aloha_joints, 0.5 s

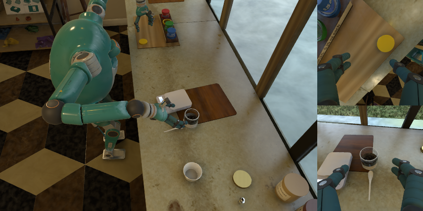R joints 119 132 -112 118 -69 29 -108, 447 -482 125, 80 22 -56, 28 -96 2, 101, tips 0 -60 146, 12 59 147, -12 59 147. L joints 78 99 -46 132 -72 87 -87, 343 294 92, 9 -6 -99, -80 -60 -3, 91, tips 0 55 145, 12 -54 147, -12 -54 146. Torso joints 463. Base. Camera 283 -1107 983, 7 62 -78, 99 -10 1
[1.353, 1.736, -0.798, 2.310, -1.250, 1.514, -1.519, 0.72, 0.000, 0.055, 0.145, 0.012, -0.054, 0.147, -0.012, -0.054, 0.146, 2.073, 2.309, -1.959, 2.066, -1.211, 0.511, -1.883, 0.80, 0.000, -0.060, 0.146, 0.012, 0.059, 0.147, -0.012, 0.059, 0.147, 0.463, 0.000, 0.000, 0.000]

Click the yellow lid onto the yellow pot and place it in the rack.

[1.472, 1.434, -0.887, 2.380, -1.321, 1.650, -1.171, 0.73, 0.000, 0.055, 0.145, 0.012, -0.054, 0.146, -0.012, -0.054, 0.146, 2.070, 2.305, -1.966, 2.065, -1.212, 0.506, -1.884, 0.81, 0.000, -0.061, 0.146, 0.012, 0.058, 0.146, -0.012, 0.059, 0.147, 0.465, 0.000, 0.000, 0.000]
